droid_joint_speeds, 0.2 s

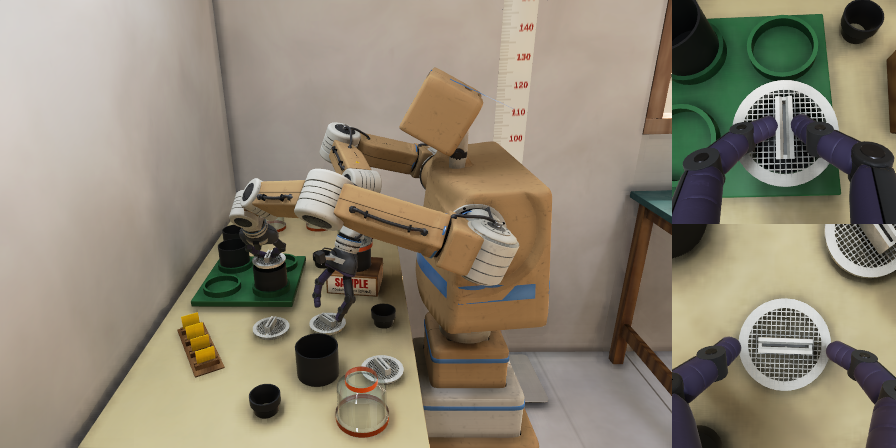R joints 114 -10 -99 109 -67 -10 -103, 339 58 809, 30 27 -91, 67 -74 0, 65, tips 0 -41 146, 0 40 146. L joints 116 -5 -126 58 -15 44 -172, 504 -90 886, -1 -64 -77, -100 2 0, 7, tips 0 13 145, 0 -11 146. Torso joints 346. Base. Camera 242 1063 1431, 6 -93 -37, -100 -5 -4

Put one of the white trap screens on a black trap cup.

[0.00, 0.00, 0.00, 0.00, 0.00, 0.00, 0.00, 0.48, 0.000, 0.000, 0.000, 0.000, 0.000, 0.000, 0.00, 0.00, 0.00, 0.00, 0.00, 0.00, 0.00, 1.00, 0.000, 0.000, 0.000, 0.000, 0.000, 0.000, 0.000, 0.000, 0.000, 0.00]
